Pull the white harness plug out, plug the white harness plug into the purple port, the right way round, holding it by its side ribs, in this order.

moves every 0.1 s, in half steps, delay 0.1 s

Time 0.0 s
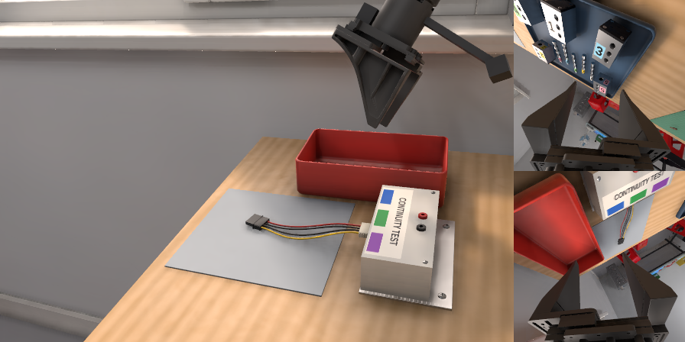C527 R537560395447584487461462416075 L475562236473582550463539416075

hold
R495498491502498493500
R488492478503496483500
R477492461508492470500
R469498447510490461479
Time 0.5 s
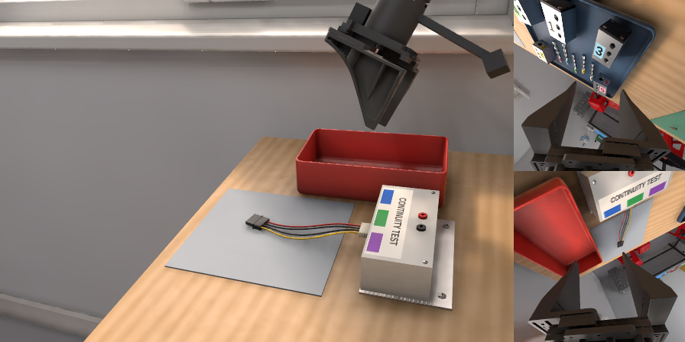C527 R535559392454588488460467415075 L475562236473582550463539416075

R463512438511488454500
R461524438511488451482
R466532444512488455500
R472536450510490461500
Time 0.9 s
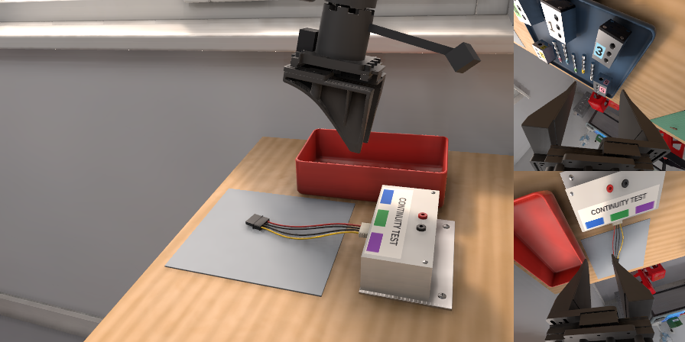C527 R527563379487599493460489409041 L475562236473582550463539416075

R480534458506492469500
R484528468505494479500
R488520478503496486500
R489514488502498490500
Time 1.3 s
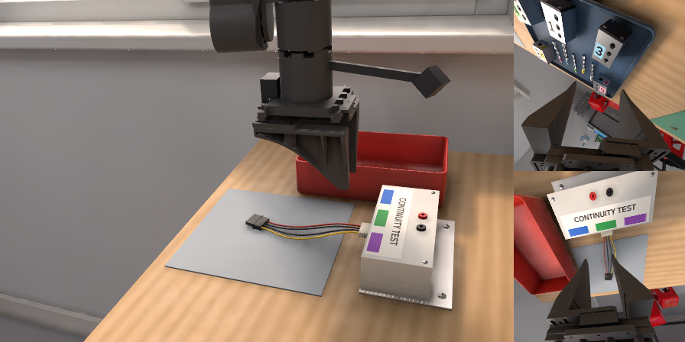C527 R524568373503600497463498407041 L475562236473582550463539416075

hold
hold
hold
R506514489
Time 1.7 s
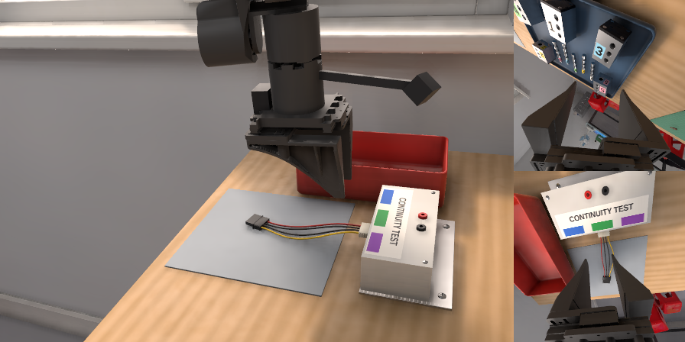C527 R523569372506600497464499407041 L475562236473582550463539416075

R512528481500502497500
R518542478500502494500
R516546482500502494500
R515546486499502496500
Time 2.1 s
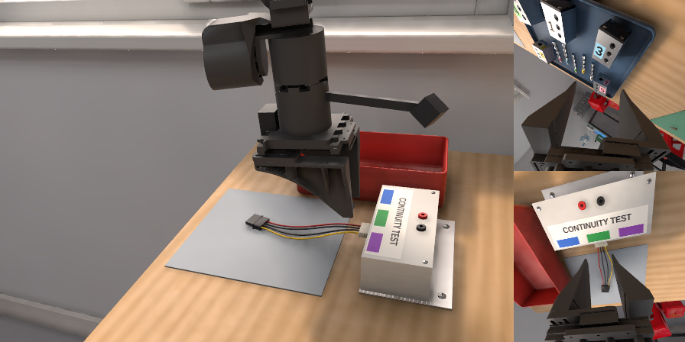C527 R525575369508600496463500407041 L475562236473582550463539416075

R513538490
R510526493
R506514494500500500500
R504508496
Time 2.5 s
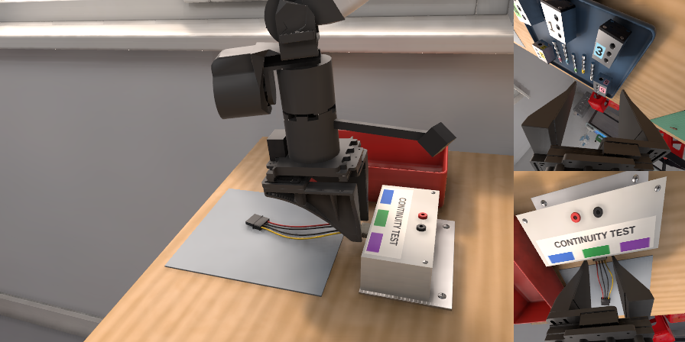C527 R527582367509599496462500407041 L475562236473582550463539416075

hold
R503500497
hold
hold
hold
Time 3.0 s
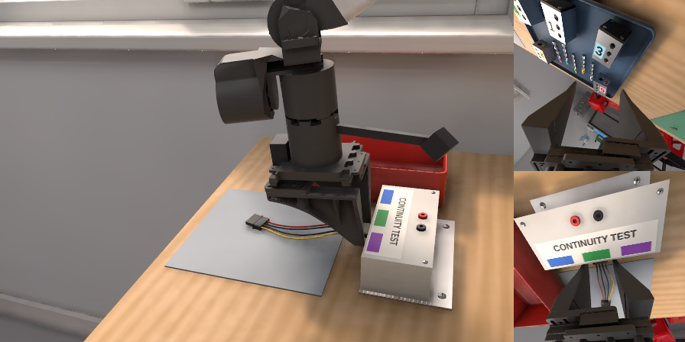C527 R528583367510599496462500407041 L475562236473582550463539416075

R500500497500502503495
R500500494498502504460
hold
hold
hold
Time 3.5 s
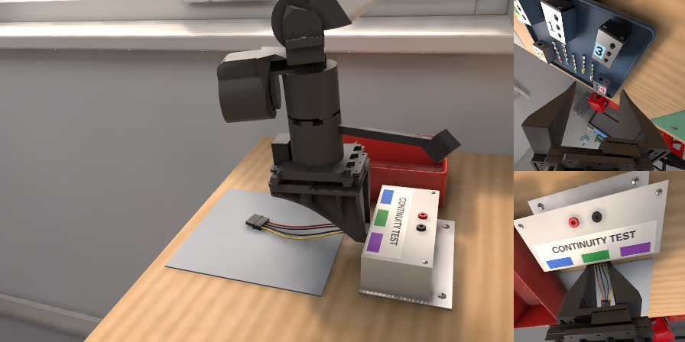C527 R528583366508600496462499408022 L475562236473582550463539416075

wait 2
R450498514505512523500
R403498531512518544500
R363490539518500560500
R330484545525482573500
R326480552522500576500
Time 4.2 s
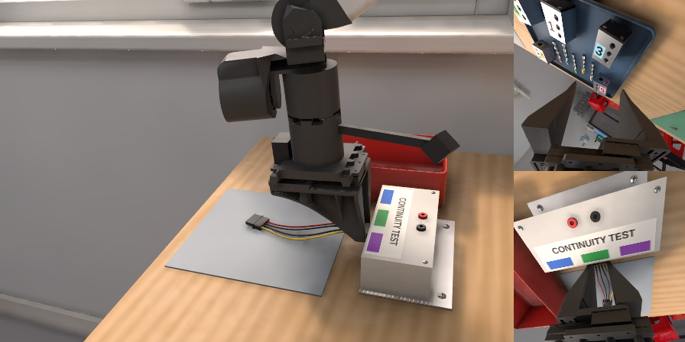C527 R527583367507600497462499408022 L475562236473582550463539416075

R327480556518524577500
R326480552521508577500
R325482548525484576500
R325482551524498574500
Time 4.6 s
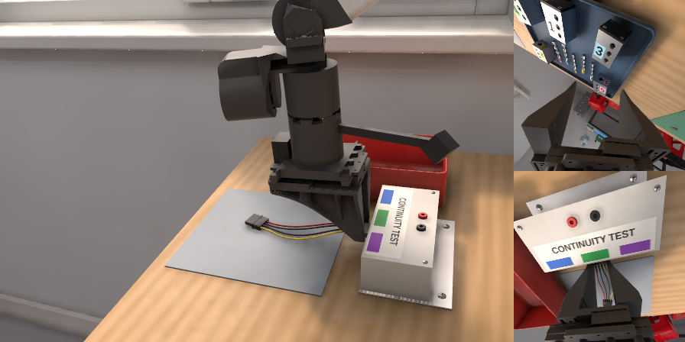C527 R527583367506600496459499409022 L475562236473582550463539416075

R326480555519522575500
R323480552522508576500
R322482548525484576500
R323482552522500576500
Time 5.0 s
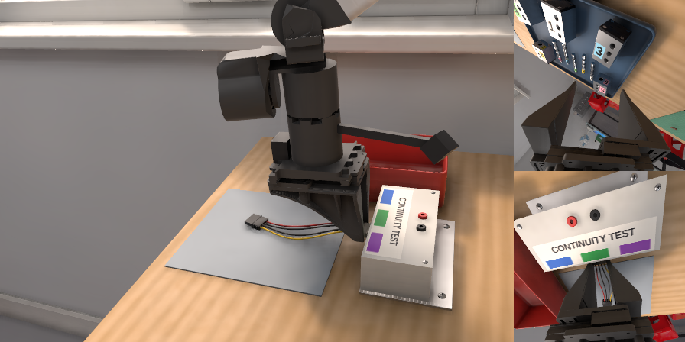C527 R526583367506600496460499409022 L475562236473582550463539416075

R326480555519524575500
R323482552522508576500
R323482546525482576500
R325482551522498576500
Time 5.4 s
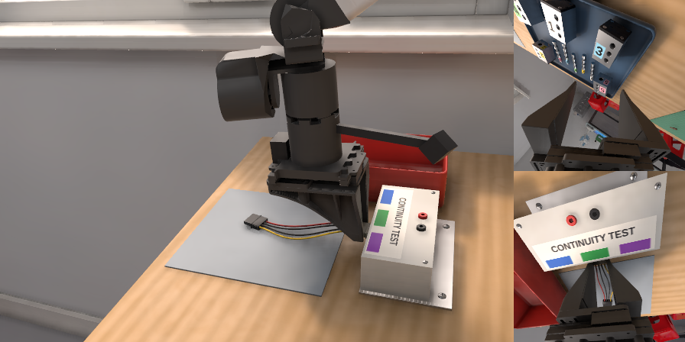C527 R526583367506600496459499409022 L475562236473582550463539416075

R329482555518524574500
R338486547519508570500
R346488538522482564500
R359490537518498560500
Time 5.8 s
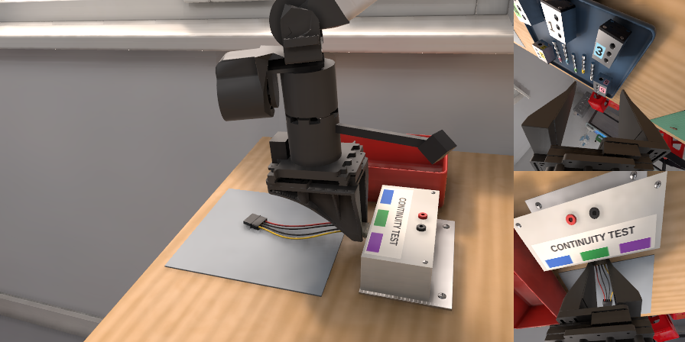C527 R526583367506600496462499408022 L475562236473582550463539416075

R372492539513530557500
R374492539511532555500
hold
hold
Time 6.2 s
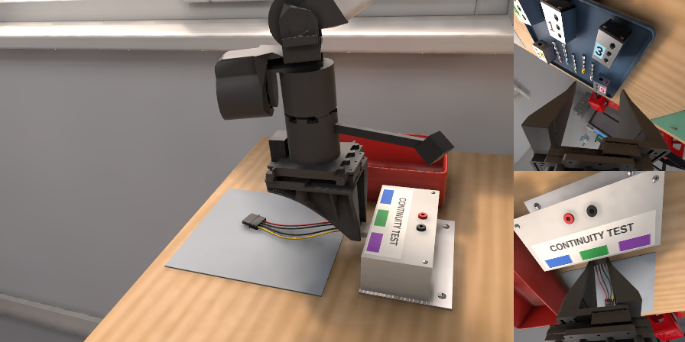C527 R526583368506600496455499411022 L475562236473582550463539416075

R395496526513484546500
R412500518510466537500
R425500519508494531500
R436500522506528527500
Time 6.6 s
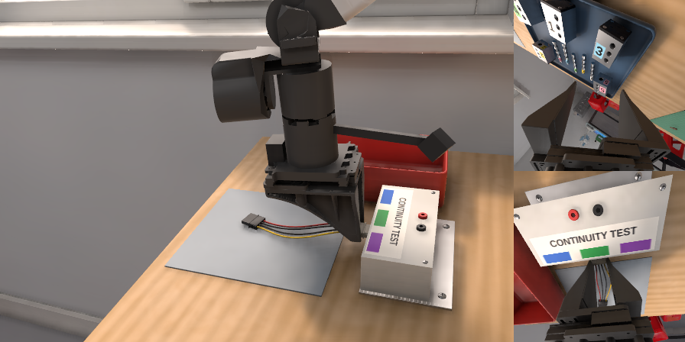C527 R526583367507600496466498406022 L475562236473582550463539416075

R442500517506508524500
R445502508508474523500
R449500513507494521500
R454500519504528518500
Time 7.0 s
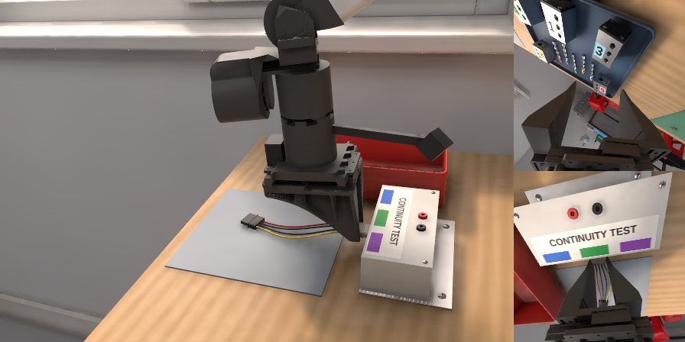C527 R526583367507600496466499406022 L475562236473582550463539416075

R453502512504506518500
R453502506505472520500
R462502509505494517500
R483502511501530507500
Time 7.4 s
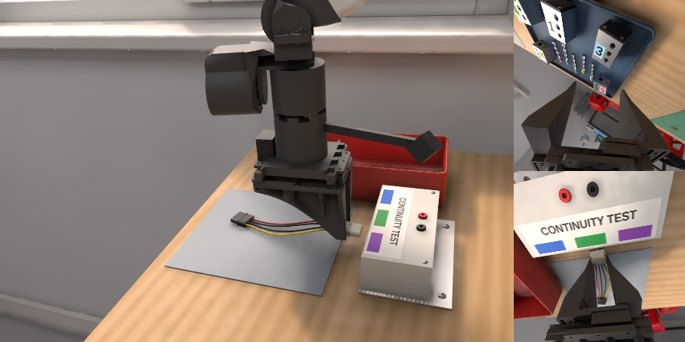C527 R521583369500600497464498407022 L475562236473582550463539416075

R490502504500520503500
R490500501501494504500
R491500503501486504500
R494500503
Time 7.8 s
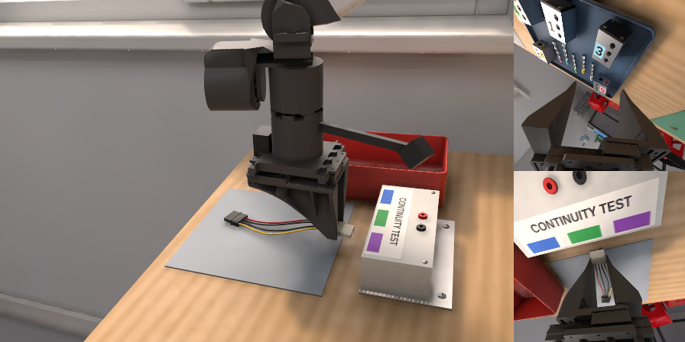C527 R520583369499600497460497408022 L475562236473582550463539416075

R496500501501498501500
hold
R496500498
R495500489500500497500
R493500479499500493500
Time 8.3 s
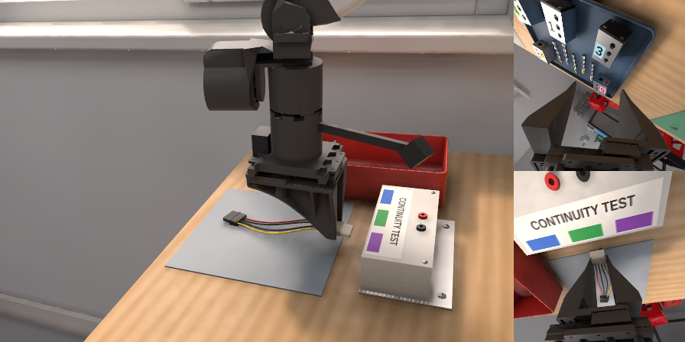C527 R519583369499600498461497408022 L475562236473582550463539416075

R492500469497500491500
R494502464497500491500
R494502464499498490500
R495502466499498490500
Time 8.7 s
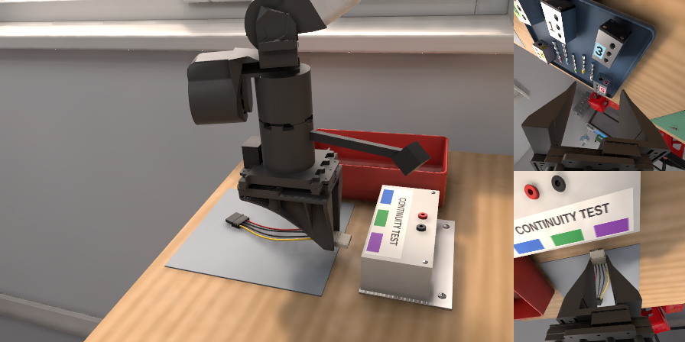C527 R518583362505600496461499408022 L475562236473582550463539416075

R499500470
R505498476
R506498483
R507498487
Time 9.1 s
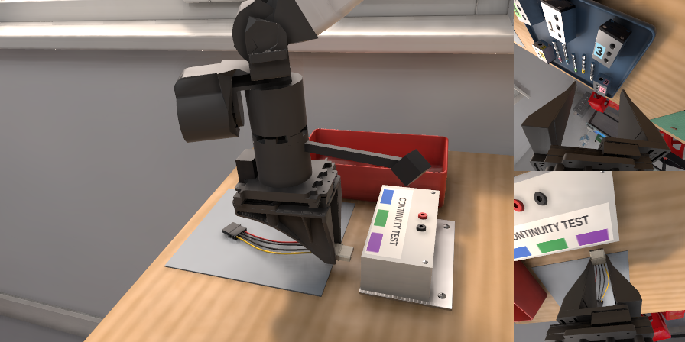C527 R518583358508600496462500408022 L475562236473582550463539416075

R506496492
hold
hold
hold
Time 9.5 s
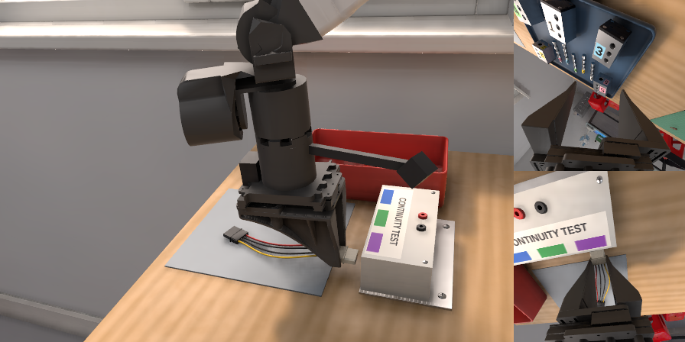C527 R519583357508600496462500408022 L475562236473582550463539416075

R503496500
R506494500497500503500
R509494495
R512496492497500500500
R520496492497502494500
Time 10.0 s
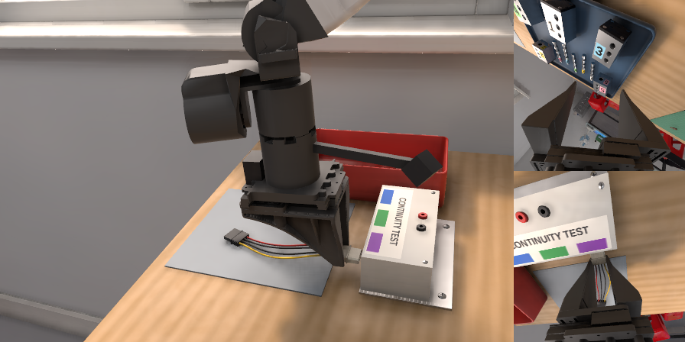C527 R520583356507600495462499408022 L475562236473582550463539416075

R528496492497500489500
R527496491
R526494492
hold
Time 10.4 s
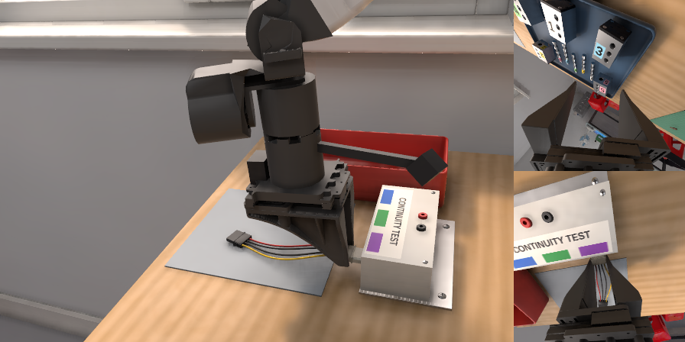C527 R522583356508600495462499408022 L475562236473582550463539416075

hold
R566488482492500472500
R607478473487498452500
R651458461481488430500
R689440450477484412500
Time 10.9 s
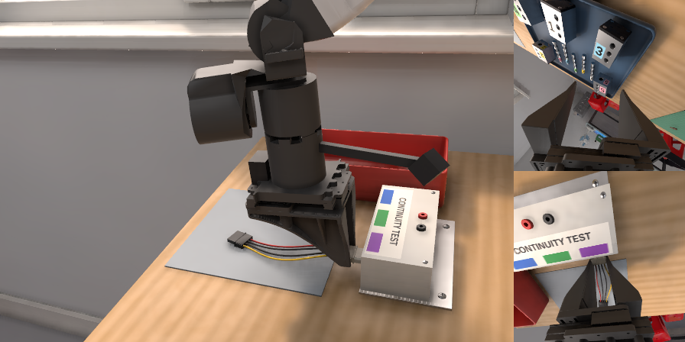C527 R523583355511599494464498407022 L475562236473582550463539416075

R695436453483506406500
R698434456487526405500
R695436453483506406500
R692436450474478409500
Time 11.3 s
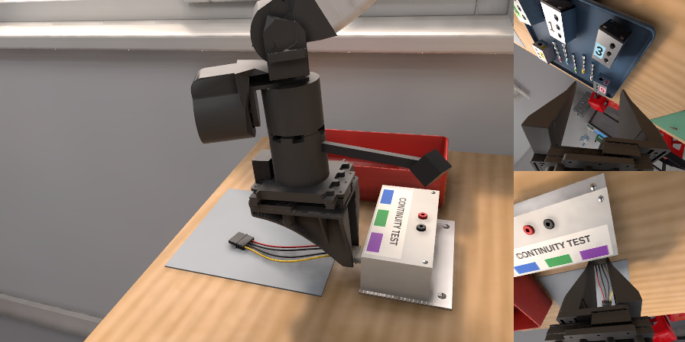C527 R524582356510599494459499409022 L475562236473582550463539416075

R694434451477496406500
R696434454484522405500
R695434453481506405500
R692434450474482406500
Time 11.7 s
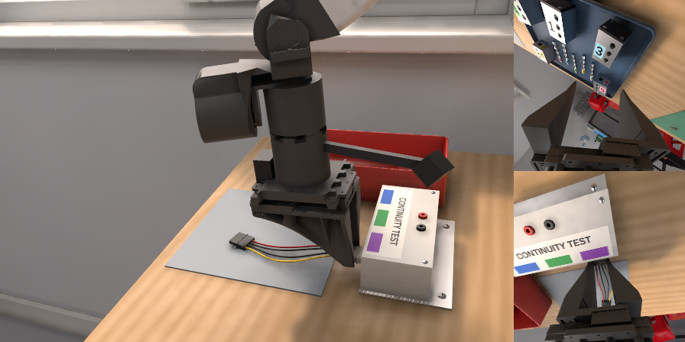C527 R524582356510599495460499408022 L475562236473582550463539416075

R694434451477496406500
R695434456484520405500
R695434453481506405500
R694434448474482406500
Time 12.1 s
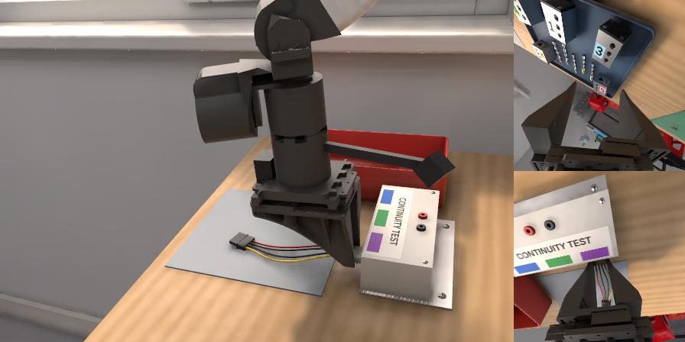C527 R524582356510599495460499408022 L475562236473582550463539416075

R695434453477496406500
R698434456483520403500
R695434453480506403500
R694434451474484406500
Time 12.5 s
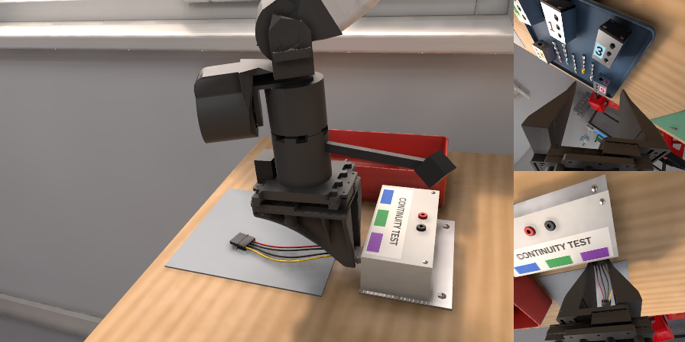C527 R524582355510599495460499408022 L475562236473582550463539416075

R695434453478498405500
R698434456483520403500
R695434453481506405500
R692434450476482407500
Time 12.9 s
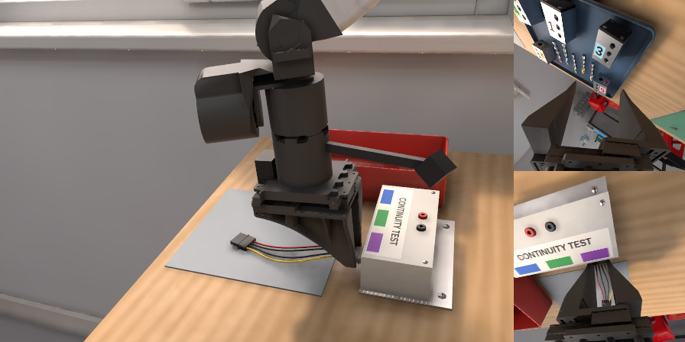C527 R524582355510599494459499409022 L475562236473582550463539416075

R695434453478498405500
R695434456483520403500
R695434453480506406500
R694434451476484407500
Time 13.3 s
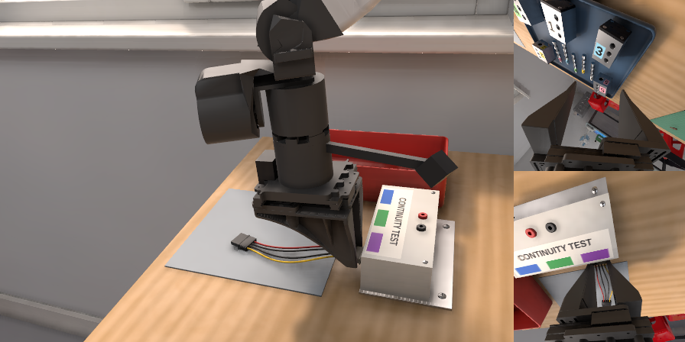C527 R525582355510599495460499408022 L475562236473582550463539416075

R695434453478498405500
R696434454483518403500
R695434453480506406500
R694434451476484407500
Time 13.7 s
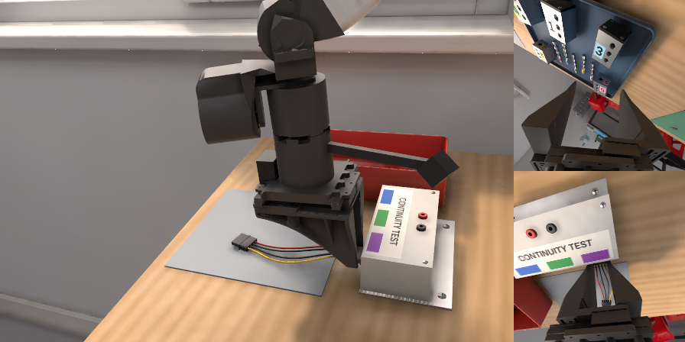C527 R525582355510599494459499409022 L475562236473582550463539416075

R695434453478498405500
R696434454483518403500
R695434453481508405500
R695434453477490406500
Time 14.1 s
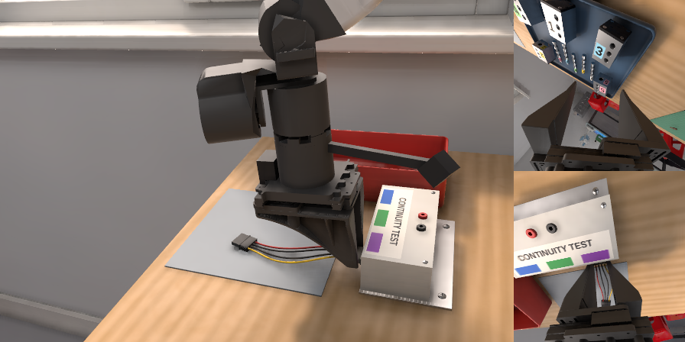C527 R525582355510599495460499408022 L475562236473582550463539416075

R694434451476488405500
hold
hold
R696434454481508405500
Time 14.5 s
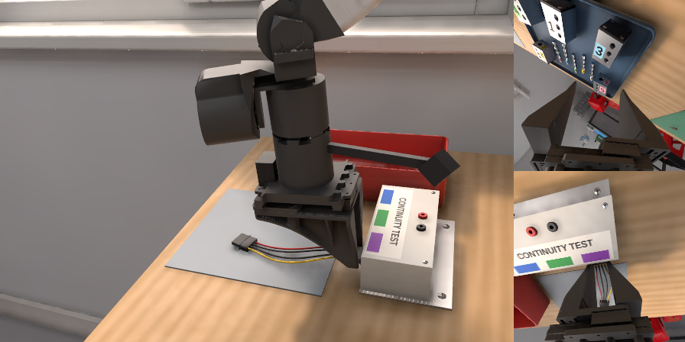C527 R525583355510599495463499407022 L475562236473582550463539416075

R696434454483518403500
R696434454481506405500
R695434453477492406500
R695434453476488405500
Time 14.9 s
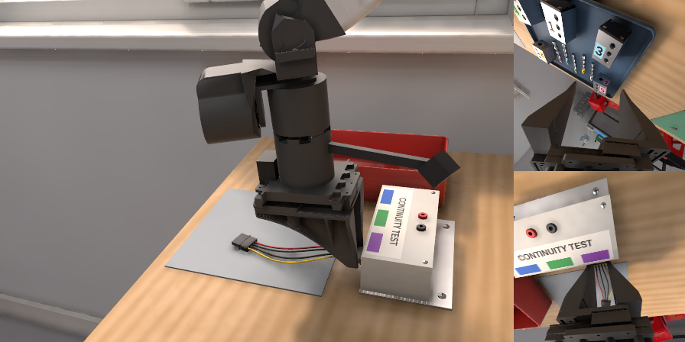C527 R525582355510599495461499408022 L475562236473582550463539416075

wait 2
R652452463483498427500
R611470472489502447500
R570482481494502467500
R530494491498502486500
R496498498501500501500
R467500506502502514500
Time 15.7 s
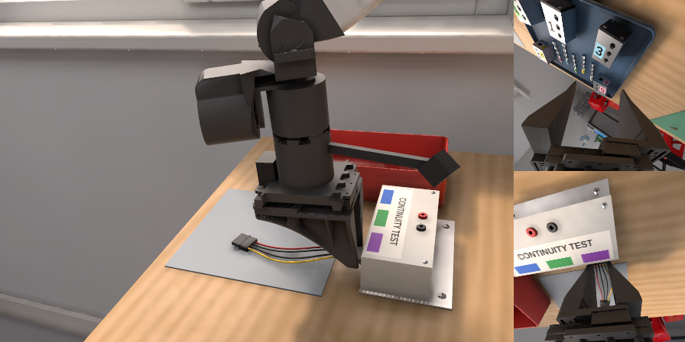C527 R523583356508600496462499408022 L475562236473582550463539416075

R464500506504502516500
R465500503504500516500
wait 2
R483498502501500507500
R499498499499500501523
R501498499
R499498499
hold
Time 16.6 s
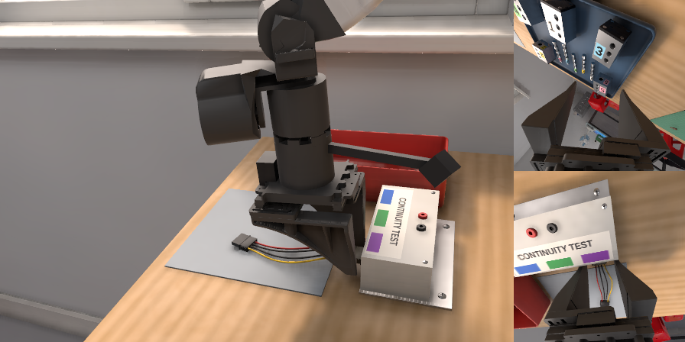C527 R524582355508600495461498408045 L475562236473582550463539416075

R497496500
R493484501
R487468504503500506500
R480444508503500509500
R480430511503500509500
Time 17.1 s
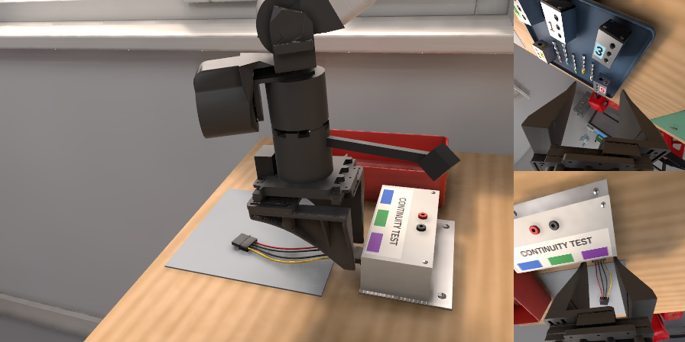C527 R522579356506600496461499408045 L475562236473582550463539416075

R481426509503500509500
R487436507503500506500
R493460504
R497480503
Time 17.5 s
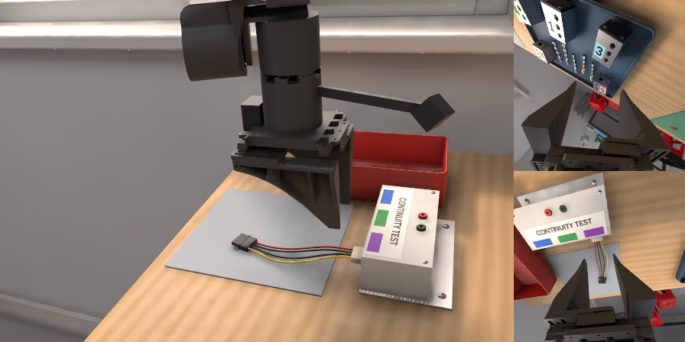C527 R519566357502600497462498408045 L475562236473582550463539416075

hold
hold
hold
hold
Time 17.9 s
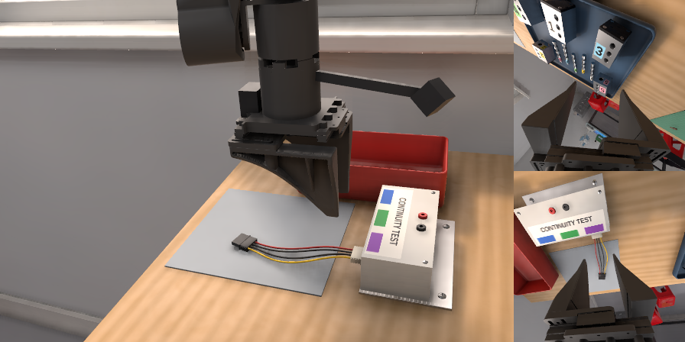C527 R519565357502600497461498408045 L475562236473582550463539416075

hold
hold
hold
hold
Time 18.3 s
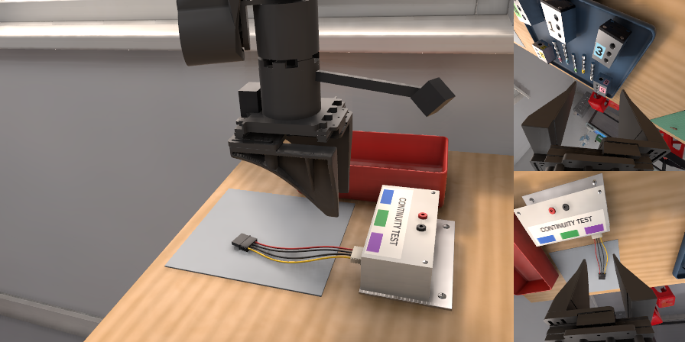C527 R519565357502600497461498408045 L475562236473582550463539416075

hold
hold
hold
hold
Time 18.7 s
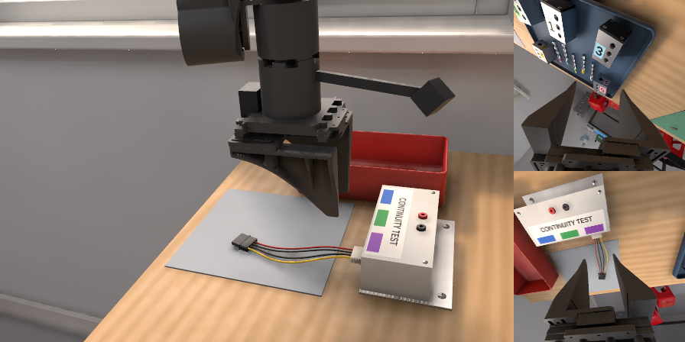C527 R519565357502600497461498408045 L475562236473582550463539416075

done
